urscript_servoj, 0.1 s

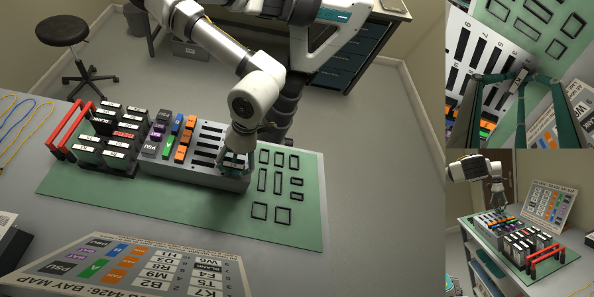R joints 115 51 -112 119 99 -79 64, 532 -215 932, 0 0 -100, 100 0 0, 9, tips 0 -15 198, 3 8 196, -5 7 197. Torso joints 312. Base. Camera 870 -250 1538, -56 -1 -83, -16 98 10
servoj([2.0068, 0.8976, -1.9548, 2.0760, 1.7250, -1.3824, 1.1241])
rq_move(243)
set_thumb([0.000, -0.015, 0.198])
set_index([0.003, 0.008, 0.196])
set_middle([-0.005, 0.007, 0.197])
set_torso([0.312])
set_base([0.000, 0.000, 0.0000])

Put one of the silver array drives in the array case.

servoj([2.0216, 0.8993, -1.9414, 2.0786, 1.7444, -1.4007, 1.1261])
rq_move(242)
set_index([0.004, 0.008, 0.196])
set_middle([-0.006, 0.007, 0.197])
set_base([0.000, 0.000, 0.0001])
